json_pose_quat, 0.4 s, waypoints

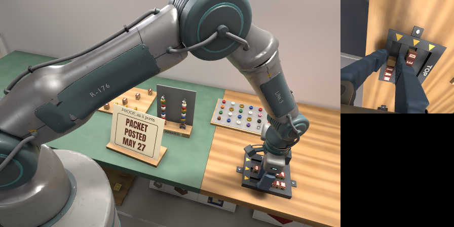R 214 -601 31, 2 -3 -100, 96 -29 2, 26. Base. Camera -249 -298 686, 76 0 -65, 2 -100 2
{"arm": {"position": [0.214, -0.601, 0.031], "rotation": [0.016, 0.802, 0.597, -0.001], "gripper": 0.026}, "base": [0.000, 0.000, 0.000]}

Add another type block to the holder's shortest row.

{"arm": {"position": [0.216, -0.594, 0.064], "rotation": [0.015, 0.800, 0.600, 0.000]}}
